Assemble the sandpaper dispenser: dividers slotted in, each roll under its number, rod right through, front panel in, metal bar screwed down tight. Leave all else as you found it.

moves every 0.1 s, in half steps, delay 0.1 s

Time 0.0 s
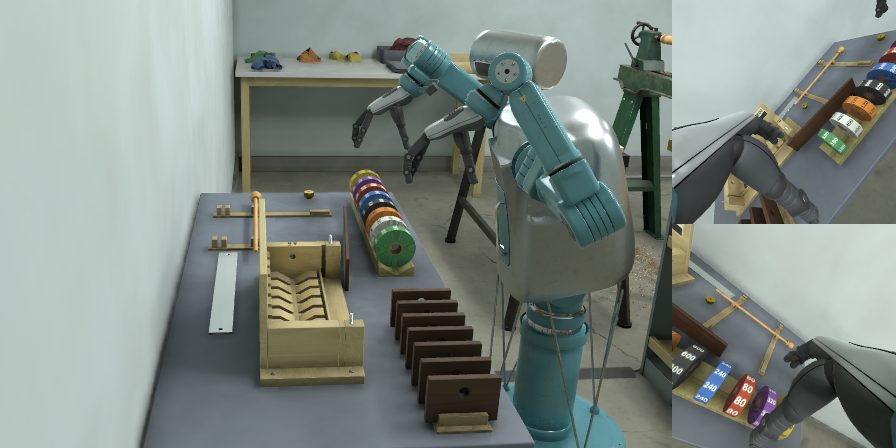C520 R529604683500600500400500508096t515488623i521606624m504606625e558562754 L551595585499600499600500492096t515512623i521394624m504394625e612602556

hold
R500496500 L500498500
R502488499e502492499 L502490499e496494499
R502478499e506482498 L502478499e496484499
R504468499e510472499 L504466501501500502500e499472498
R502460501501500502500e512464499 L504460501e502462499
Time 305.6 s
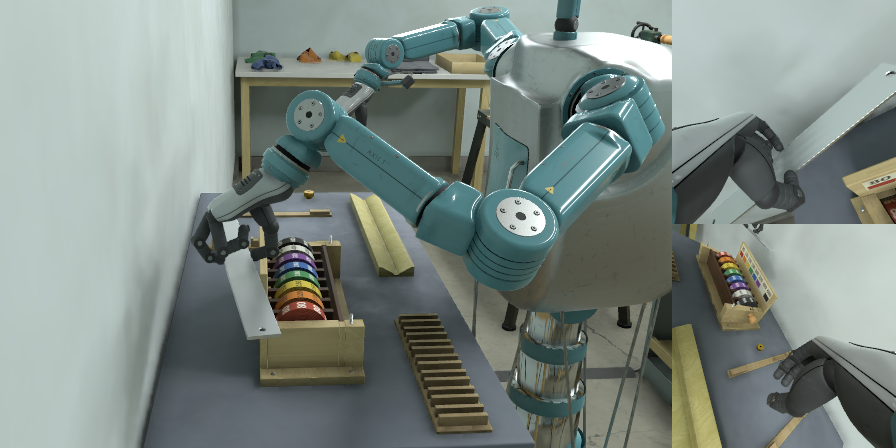C520 R508599655500600500419500441020t515529625i524565626m506564626e590538702 L471598486499600503594500533020t517479607i517430608m505459564e552577455

L536498569500506500500
L536500569498506499500
L538500566499506498500
L538498566499506498500
L538498566499506498500
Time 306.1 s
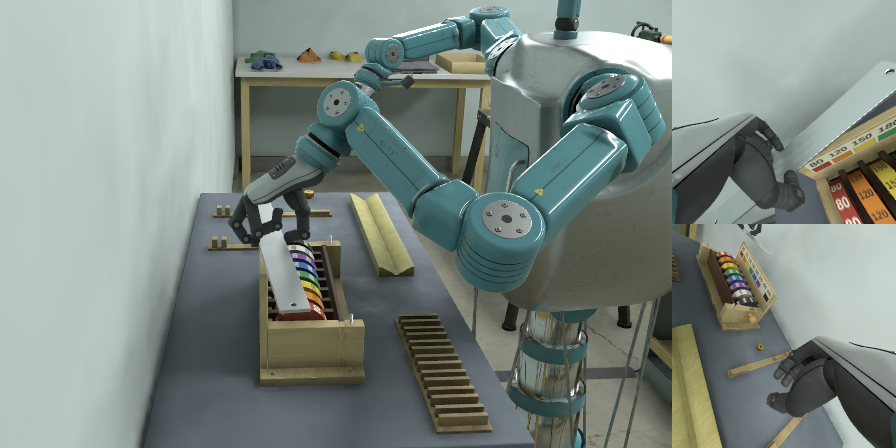C520 R508599655500600500419500441020t515529625i524565626m506564626e590538702 L481598504499600503596500528020t517479607i517430608m505459564e549580460

L538498568499506498500
L536498567
L536500567498504501500e474492524
L538498566498506501500e470472519
L538498566499506498500e468466520
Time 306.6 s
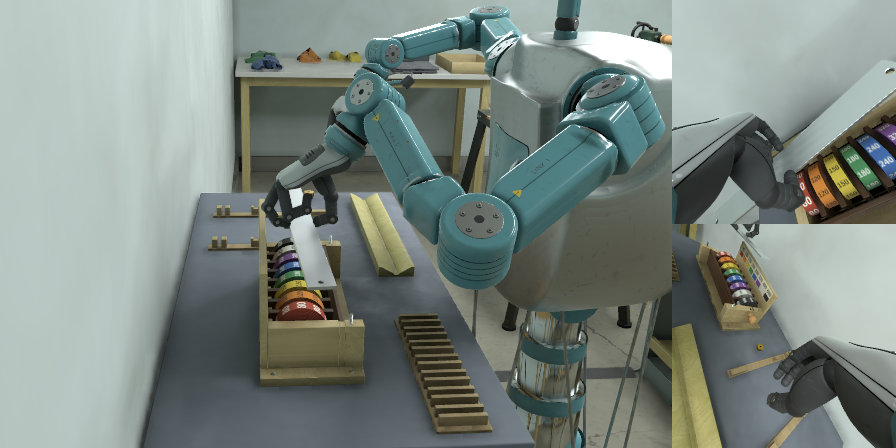C520 R508599655500600500419500441020t515529625i524565626m506564626e590538702 L491598522500600501597500524020t517479607i517430608m505459564e543579467

L538498566499506498500e468464526
L538498568499506498500e466464533
L538500566499504498500e466462535
L534510561499504498500e470464534
L527520551500504500500e477468529
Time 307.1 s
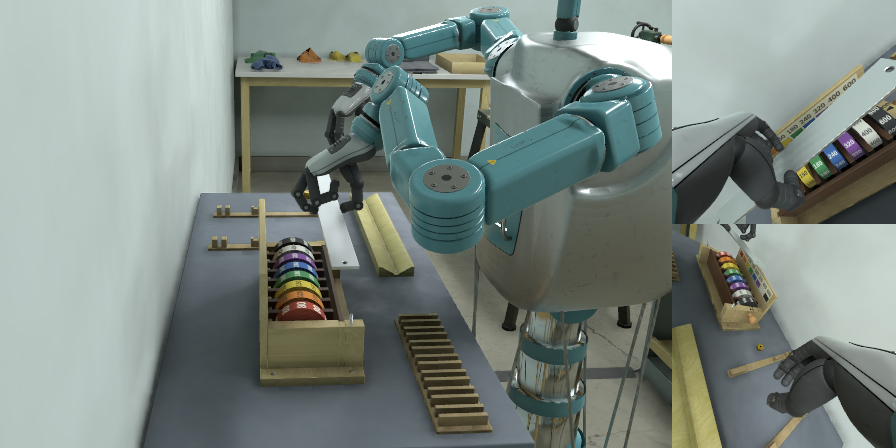C520 R508599655500600500419500441020t515529625i524565626m506564626e590538702 L501599540501600500598499519020t517479607i517430608m505459564e534570475

L517534530500504500500e487480514
L508546512e498492499
R500500500 L502552501e505508495
L500552500e507520496
L500554500e508526498
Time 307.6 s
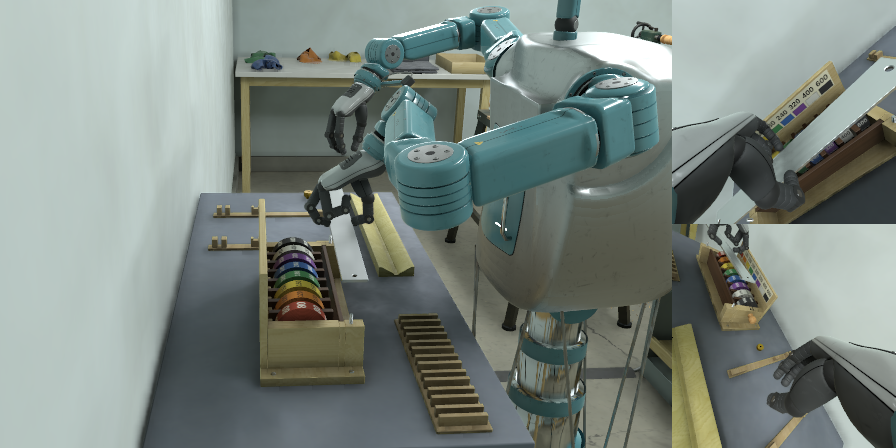C520 R508599655500600500419500441020t515529625i524565626m506564626e590538702 L504610545501600500598499517020t517479607i517430608m505459564e533569476

L500552500
L500544500
L502536499
L502520499
L500508500
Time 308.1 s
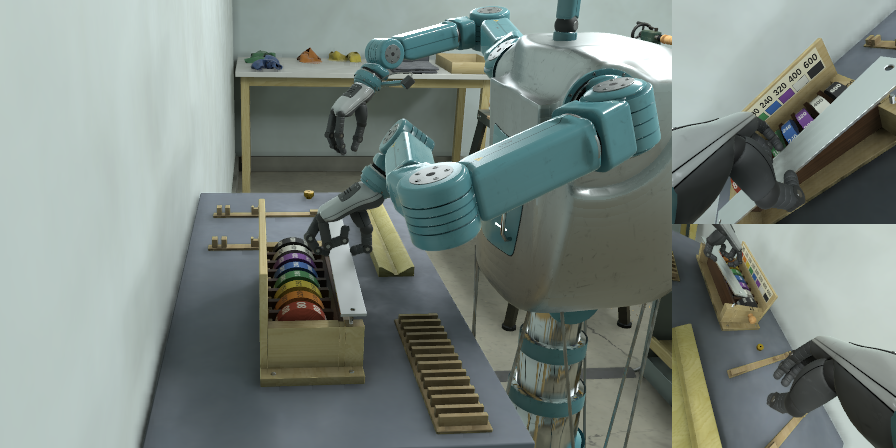C520 R508599655500600500419500441020t515529625i524565626m506564626e590538702 L504622545501600500599499517020t517479607i517430608m505459564e535575476

hold
L500498500
hold
hold
L500502500496500499500
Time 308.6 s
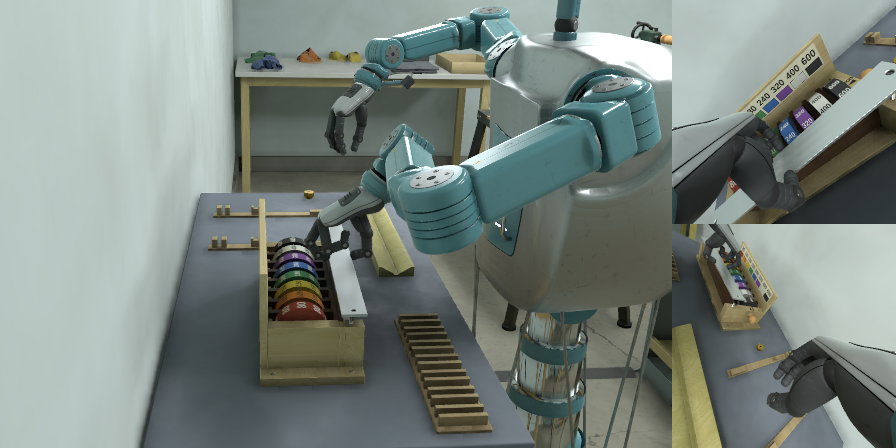C520 R508599655500600500419500441020t515529625i524565626m506564626e590538702 L504622545501600500599499517020t517479607i517430608m505459564e535575476

L498506501493500498500
L498508501491502496500
L498508499491502496500
L499510498
L500510500498500501500
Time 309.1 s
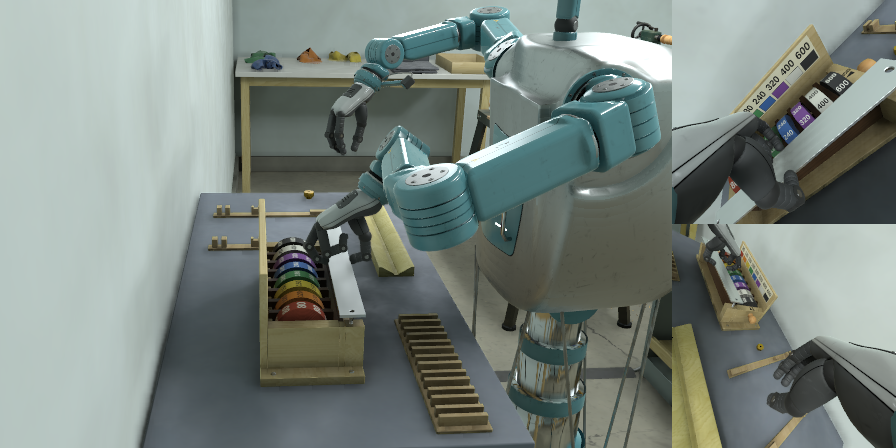C520 R508599655500600500419500441020t515529625i524565626m506564626e590538702 L504625545503600494599498516020t517479607i517430608m505459564e534575479

L500512500
L501514502
L500516500
L500514500
L502510499
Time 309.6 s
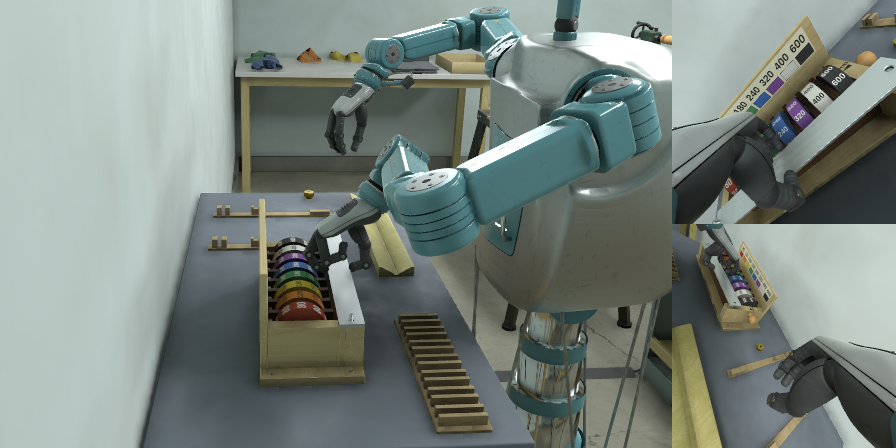C520 R508599655500600500419500441020t515529625i524565626m506564626e590538702 L504628545503600493599498516020t517479607i517430608m505459564e535577479

hold
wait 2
Lt500498499i500503499
Lt501500500i500501500
Lt500501500i500499500
Lt500502500i500498500
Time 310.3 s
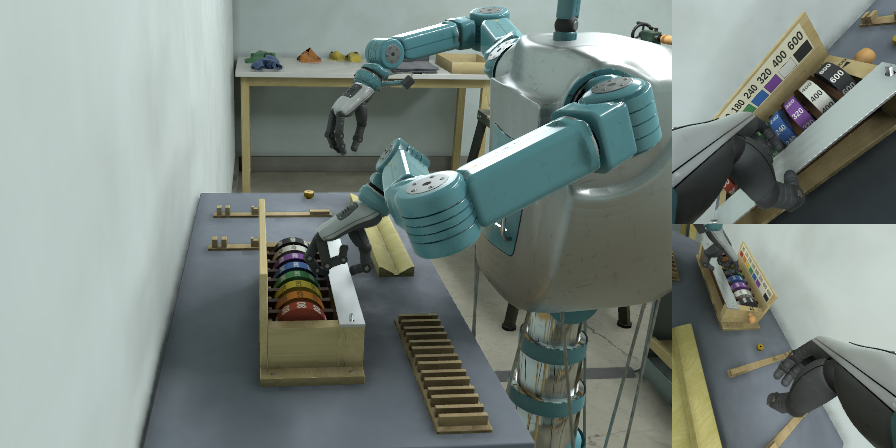C520 R508599655500600500419500441020t515529625i524565626m506564626e590538702 L504629545503600493599499516019t517479607i517430608m505459564e535577479

Lt499507501i499492500m500499505
Lt499505500m501498507
Lm501498507
Lm501498505
Lm500499503
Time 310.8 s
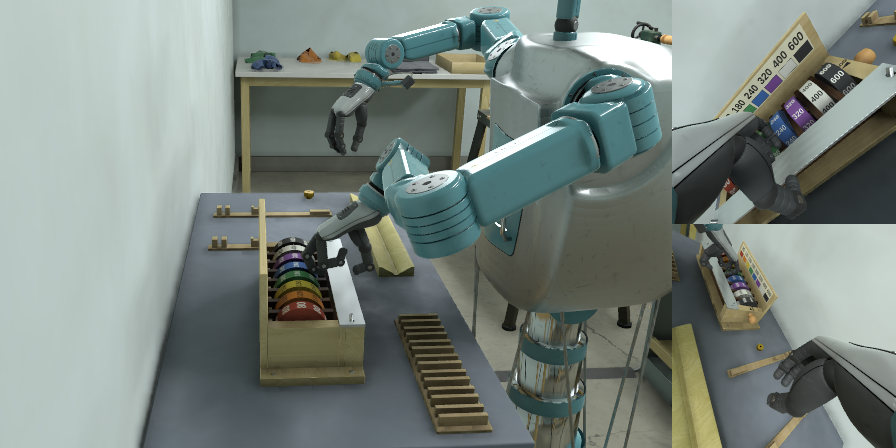C520 R508599655500600500419500441020t515529625i524565626m506564626e590538702 L504629545503600493599499516030t516485607i516423608m506457572e535577479

Lm500499502
hold
hold
R488506487500498500500t500495500i500504500m500505500 L500480500
R475512470500494500500t500490500i500510500m500511500 L500458500e491474498
R457522452500488500500 L499436496e488460495
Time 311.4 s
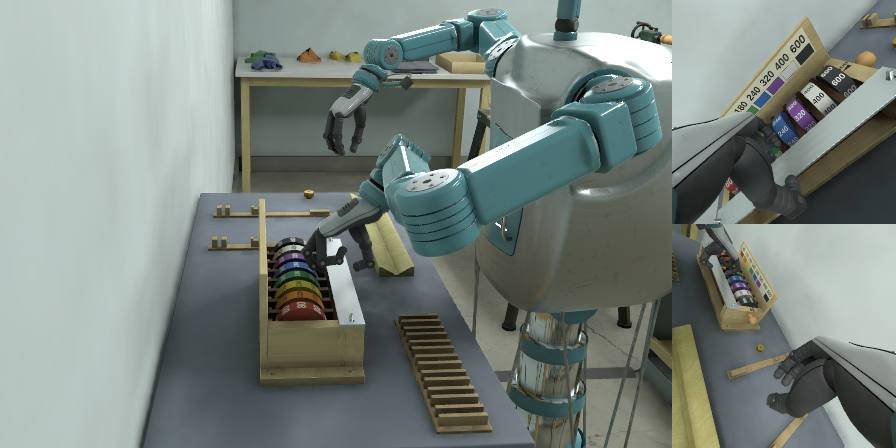C520 R506600652500600500420500439029t515525625i524568626m506569626e586541703 L504625545502600493599499516030t516485607i516422608m506456574e534575479

R447528438500484500500 L500424485499504498500
R438530428500482500500 L504436455499512498500
R434530423500482500500 L508458421502520499500
R433532419501480502500 L511478399502524499500
R435532419501480502500e408568447 L513488392502526499500
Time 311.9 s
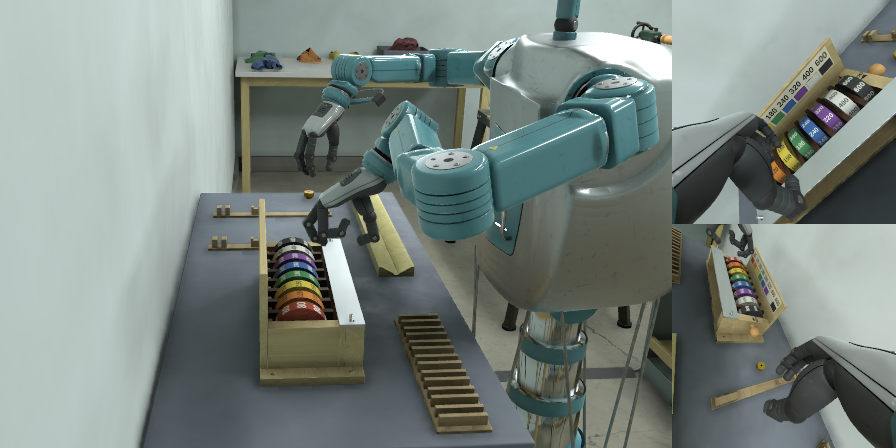C520 R490608634500600500431500427041t515519624i524574626m506575626e561565696 L505611530502600494600498504030t516485607i516422608m506456574e542566462

R436534423500482500500 L512494390504528499500
R437538426500482500500 L512494390504528499500
R446556436501484502500 L512494390502528499500e628462416
R459574451501488502500 L514496390502528501500
R478588473 L512494390504526501500
